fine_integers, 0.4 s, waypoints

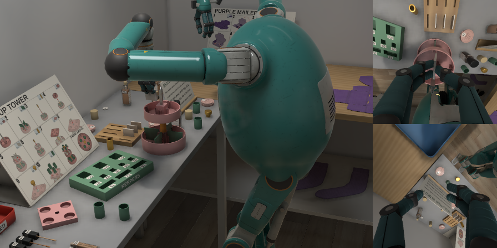R 338 -330 307, -1 0 -100, -72 69 1, 46, tips 0 -32 145, 12 31 147, -12 31 147. L 384 93 214, -7 1 -100, 1 -100 -1, 0, tips 0 7 145, 12 -8 146, -12 -8 146. Base. Camera -414 1702 914, 35 -84 -42, -93 -37 -4
33827,-33048,30683,12301,-28804,-41,4595,0,-3187,14532,1151,3129,14681,-1152,3108,14662,38354,9346,21382,-31305,-195,1112,0,0,700,14459,1152,-762,14626,-1151,-807,14595,0,0,0

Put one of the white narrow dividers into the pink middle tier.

33831,-33049,30680,12452,-28763,-44,4670,0,-3218,14525,1152,3139,14674,-1151,3145,14654,38433,9494,21094,-30891,-482,1244,29,0,-1654,12968,1152,1191,13606,-1151,1034,13657,-30,19,-1
